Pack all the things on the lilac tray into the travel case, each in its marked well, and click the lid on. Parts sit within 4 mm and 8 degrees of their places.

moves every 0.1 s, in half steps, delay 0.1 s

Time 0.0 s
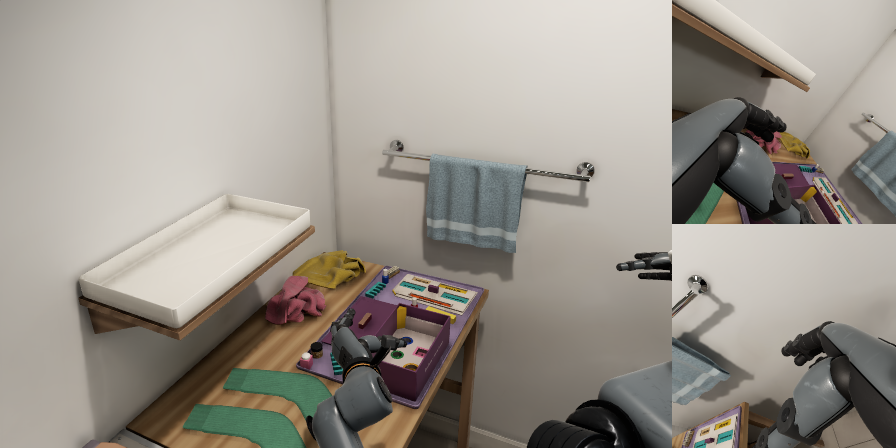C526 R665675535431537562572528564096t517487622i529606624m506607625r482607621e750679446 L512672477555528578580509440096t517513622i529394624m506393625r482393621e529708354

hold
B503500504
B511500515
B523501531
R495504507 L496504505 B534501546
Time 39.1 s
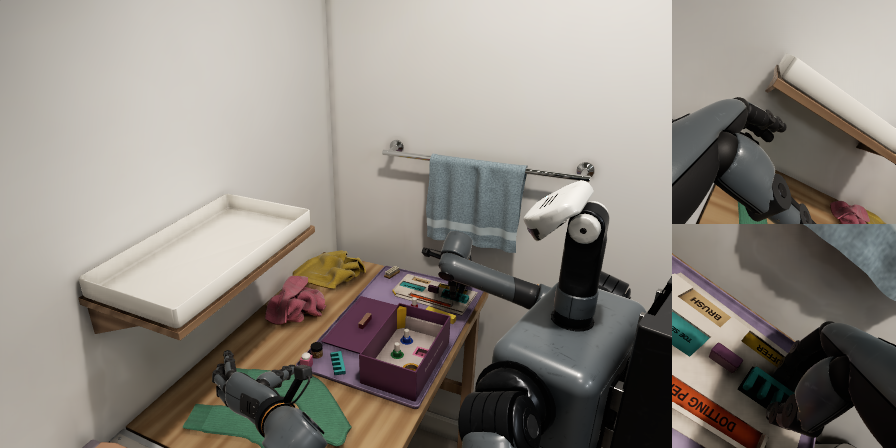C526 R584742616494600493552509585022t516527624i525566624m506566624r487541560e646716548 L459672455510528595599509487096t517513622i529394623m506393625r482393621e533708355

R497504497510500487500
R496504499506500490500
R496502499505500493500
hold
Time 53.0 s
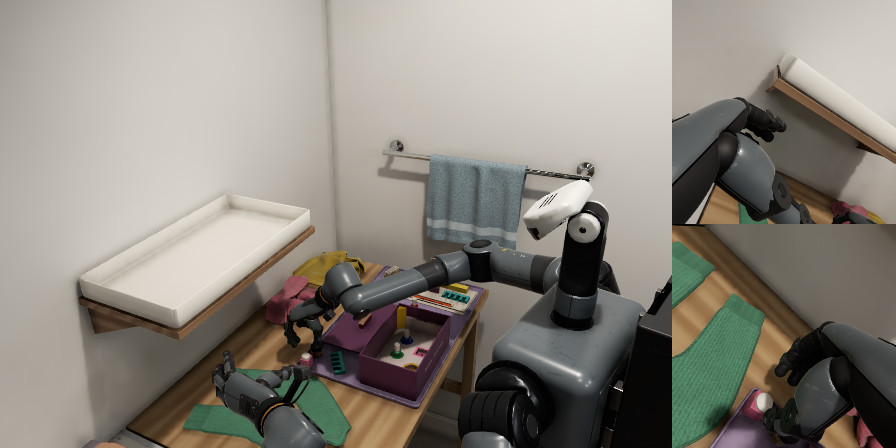C526 R473731546501600500407501537036t517520623i526573625m506573624r487540566e584681556 L459672455510528595599509487096t517513622i529394623m506393625r482393621e534708355

hold
hold
R499524502498500499500
R499544504
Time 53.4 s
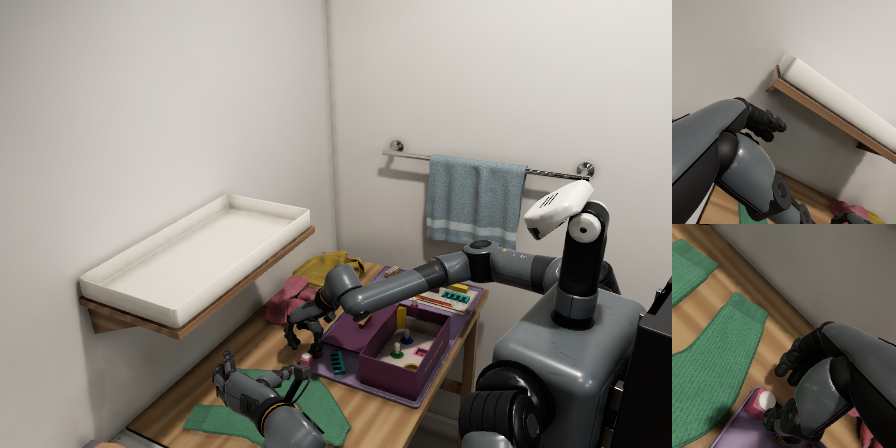C526 R473732546501600500407501536036t516520623i526573625m506573624r487540566e584681556 L459672455510528595599509487096t517513622i529394623m506393625r482393621e534708355

R499550502
R499540502
R500524500
hold
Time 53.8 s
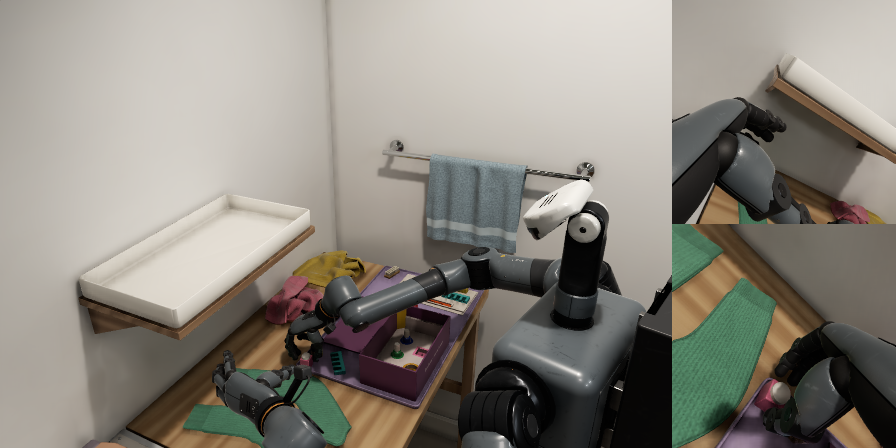C526 R473741547502600499407502536036t516520623i526573625m506573624r487540566e584686555 L459672455510528595599509487096t517513622i529394623m506393625r482393621e534708355

hold
Rt500503500i500496500m500497500
Rt500505500i499494500m500495500
Rt500505500i499494500
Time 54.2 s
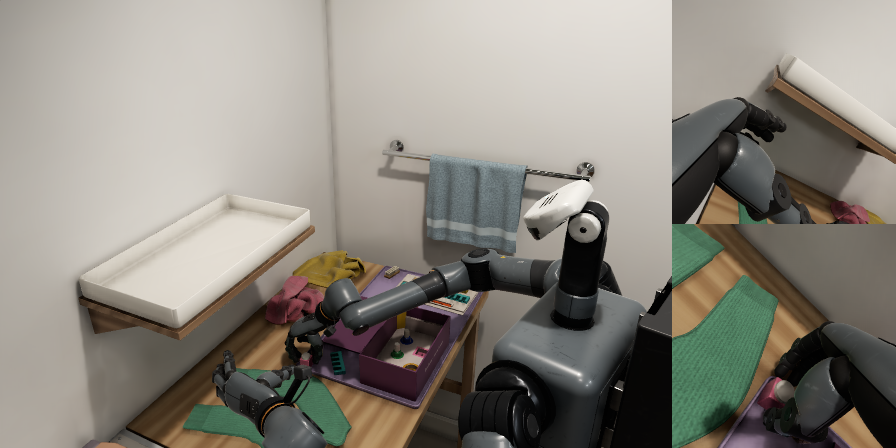C526 R473742547502600500407502536034t517521623i526572625m506572624r487540566e584686555 L459672455510528595599509487096t517513622i529394623m506393625r482393621e534708355

Rt500504500i499494500m500495500
Rt500504500i499494500m500495500
Rt500504500i499494499m500495500
Rt500499500i500499499m500495500
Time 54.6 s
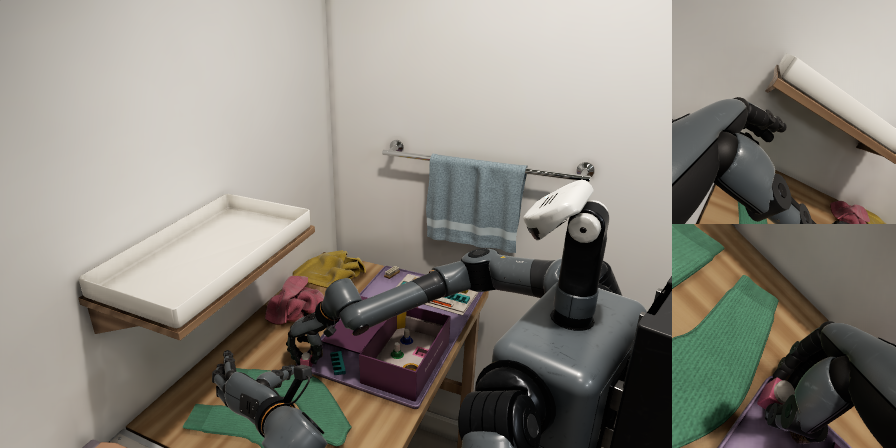C526 R473742547502600500407502536024t516526624i525565625m506566625r487540566e584686555 L459672455510528595599509487096t517513622i529394623m506393625r482393621e534708355

Rt501503499i500497499m500499499
Rt501508498i500495499m500499499r500500498
Rr500500497
R500498500m500498499
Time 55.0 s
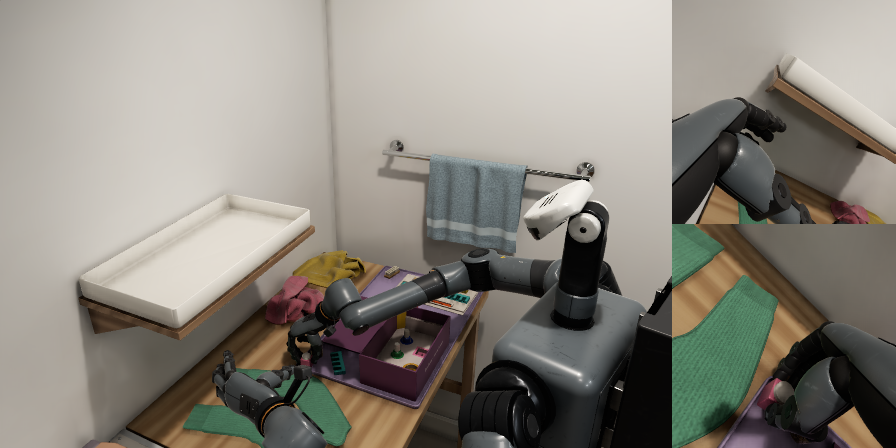C526 R473742547502600500407502536023t517526623i525564625m506565624r487540565e584686555 L459672455510528595599509487096t517513622i529394623m506393625r482393621e534708355

R500484500r500500497
R500470500r500500497
R500466500
R502472501r500500497
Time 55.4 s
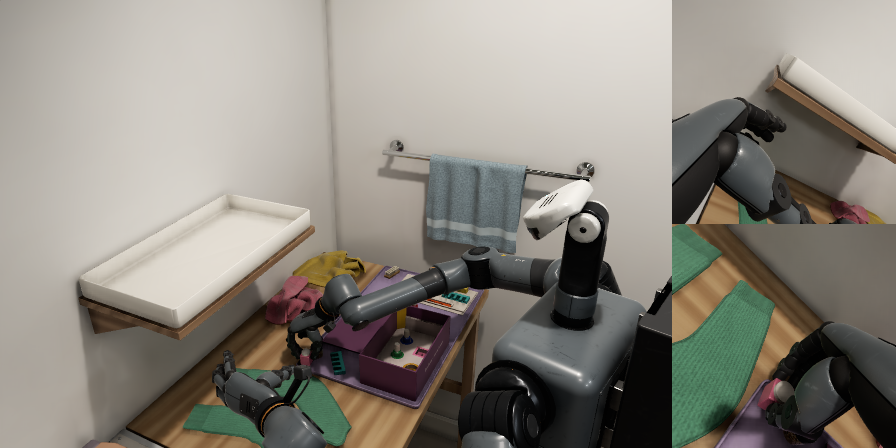C526 R473738547501600500407502536022t516526623i525564625m506565624r487540562e584685555 L459672455510528595599509487096t517513622i529394623m506393625r482393621e534708355

R502484501
hold
Rr500501499
hold
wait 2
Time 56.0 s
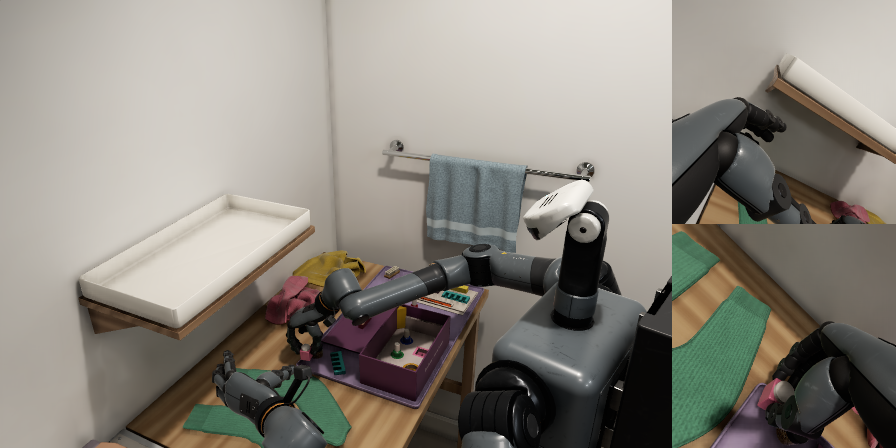C526 R473735547502600500407502536022t516526623i525564625m506565624r487541559e584683556 L459672455510528595599509487096t517513622i529394623m506393625r482393621e534708355

R500476500498494499500
R504448501498484499500e506468513
R516422502496474499500
R529408503494468498500
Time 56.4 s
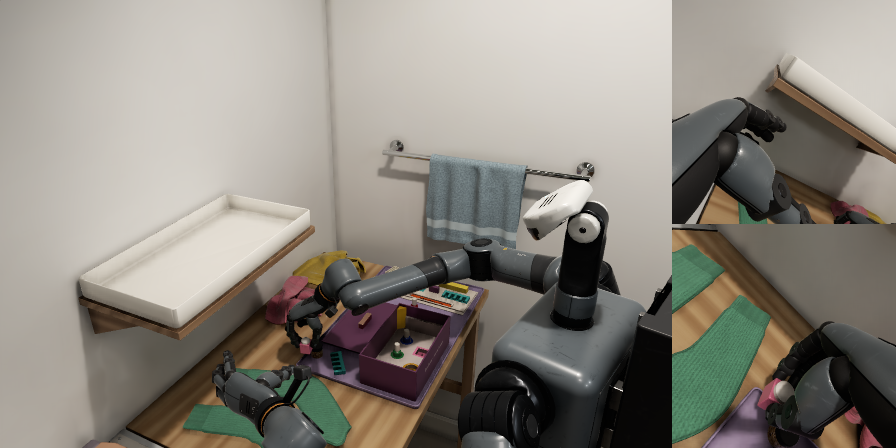C526 R473728547502600499404502528022t516526623i525564625m506565624r487541559e585680557 L459672455510528595599509487096t517513622i529394623m506393625r482393621e533708355

R548408504494464500500
R565416504494462500500
R579428506492462499500
R590442508492462499500
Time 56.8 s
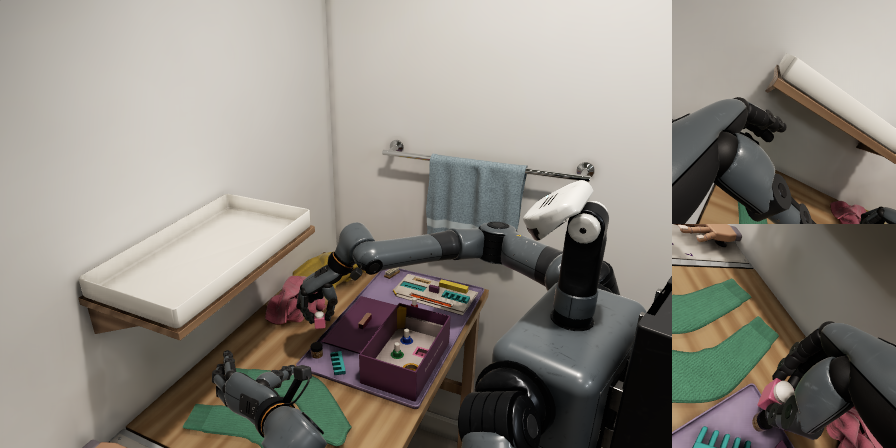C526 R485709548503600494400503501022t516526623i525564625m506565624r487541559e594672563 L459672455510528595599509486096t517513622i529394623m506393625r482393621e533708355

R598458509492462499500
R605472507492462499500e586486522
R607488508492462499500
R607500508491462501500
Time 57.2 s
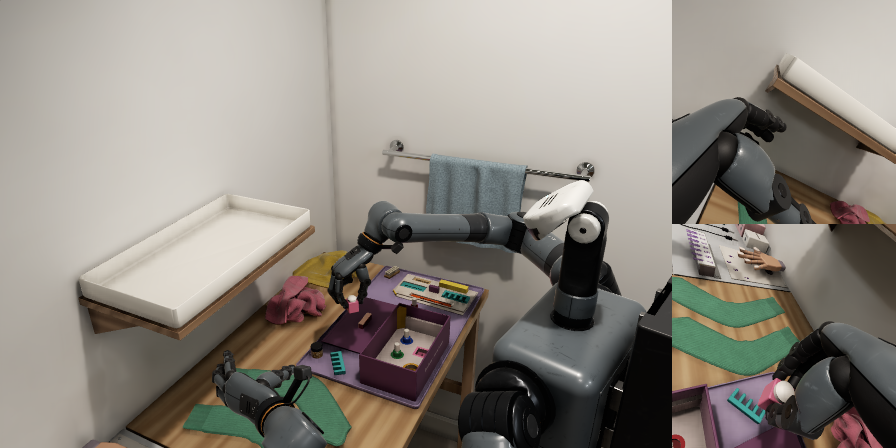C526 R506700549505599490404502473022t516526623i525564625m506565624r487541559e611669569 L459672455510528595599509486096t517513622i529394623m506393625r482393621e533708355

R607516508491462501500
R606528510491462501500
R598542507491462501500
R592558507493462501500
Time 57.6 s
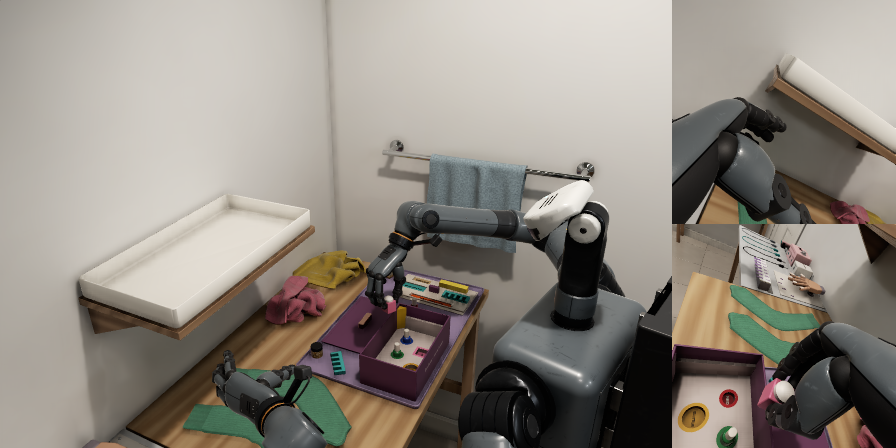C526 R529704550506599486415497447022t516526623i525564625m506565624r487541559e630670570 L459672455510528595599509486096t517513622i529394623m506393625r482393621e533708355

R579574506491462501500
R566584507491464501500
R549592507490464503500e511532494
R533592503492466503500
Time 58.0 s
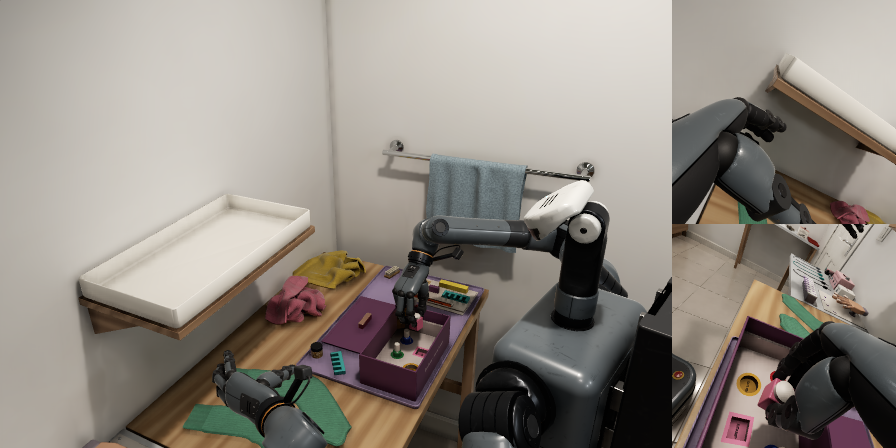C526 R545720551508598481433491426022t516526623i525564625m506565624r487541559e641675568 L459672455510528595599509486096t517513622i529394623m506393625r482393621e533708355

R517574500495474502500
R506550500496482500500
R502526501
R500508500500498500500
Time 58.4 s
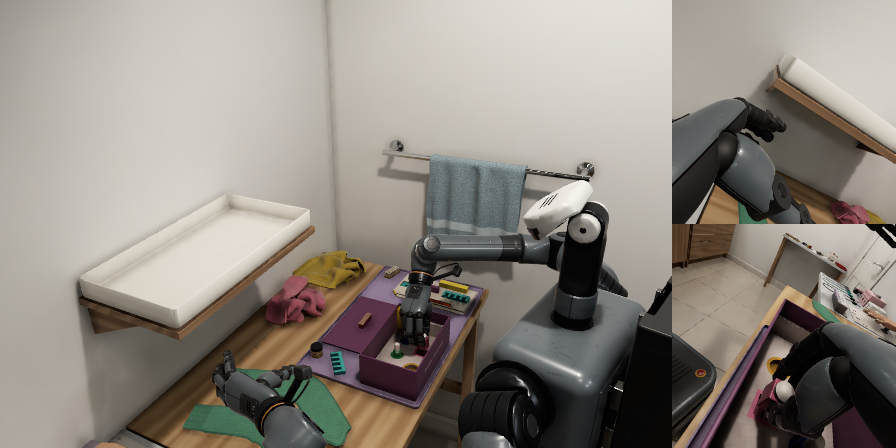C526 R549735551510597478447486416022t516526623i525564625m506565624r487541559e639683567 L459672455510528595599509487096t517513622i529394623m506393625r482393621e533708355

hold
hold
R500498500
hold
R500498500
R500498500
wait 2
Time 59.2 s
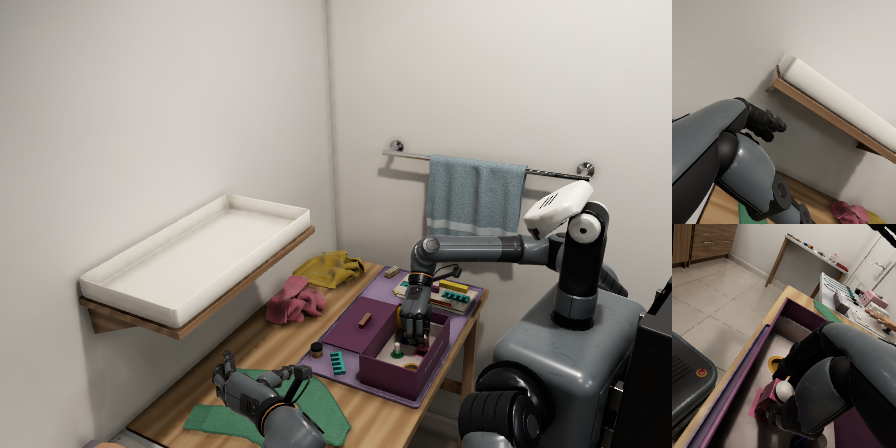C526 R548735551510597478448487416022t516526623i525564625m506565624r487541559e639683567 L459672455510528595599509487096t517513622i529394623m506393625r482393621e533708355

R498506499499498502500
R496512499499494504500
R498512499499496504500
R500510500
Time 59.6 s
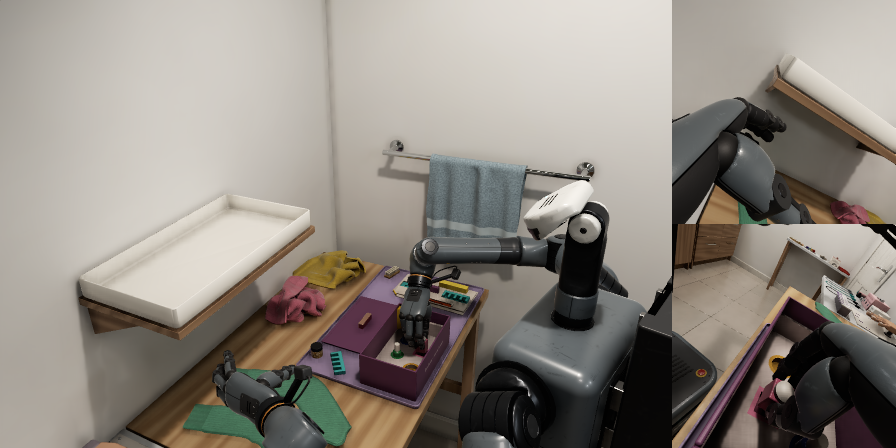C526 R548736551509597478450485415022t516526623i525564625m506565624r487541559e638684567 L459672455510528595599509487096t517513622i529394623m506393625r482393621e533708355

R500504504
R500502506
R499502504508500501500
R501504498514500503500
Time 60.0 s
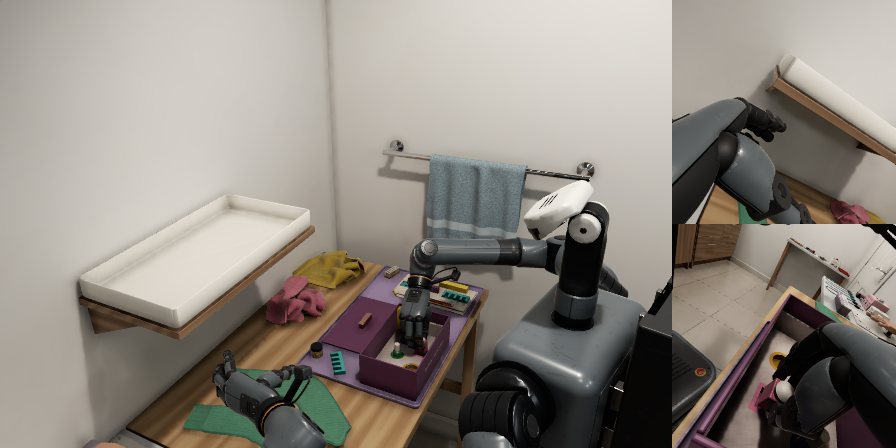C526 R548737552508597478450485415022t516526623i525564625m506565624r487541559e638685567 L459672455510528595599509487096t517513622i529394623m506393625r482393621e533708355

R502504494517500505500
R503506493517500505500
R502508494513500505500
R501510496509500504500
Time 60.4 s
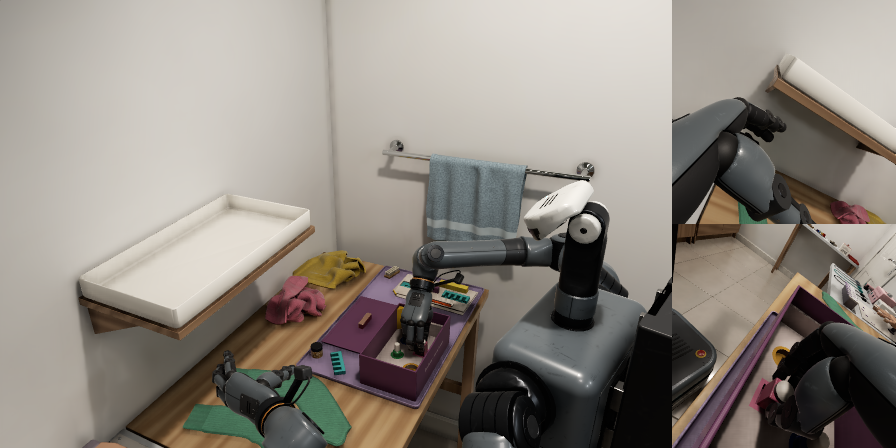C526 R548738551505599491450494413022t517526623i525564625m506565624r487541559e641683567 L459672454510528595599509487096t517513622i529394623m506393625r482393621e533708355

R501510496507500503500
R501508496507500503500
hold
hold
